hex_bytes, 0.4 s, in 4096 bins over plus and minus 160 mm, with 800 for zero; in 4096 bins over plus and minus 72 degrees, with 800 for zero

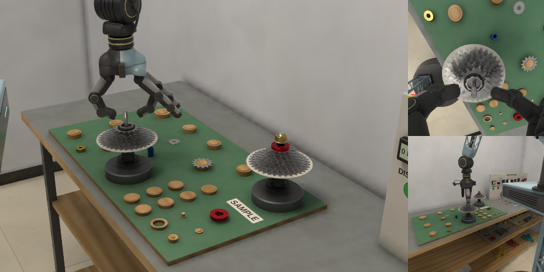R -186 565 1337, 3 100 -1, 100 -3 9, 50, tips 0 -38 159, 30 122 159, 0 35 160, -30 124 158. Camera 740, 0 42 91, 100 -1 0

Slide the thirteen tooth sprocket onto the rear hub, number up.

841AF7718813806719AC280080080080080080080080E80C800800800
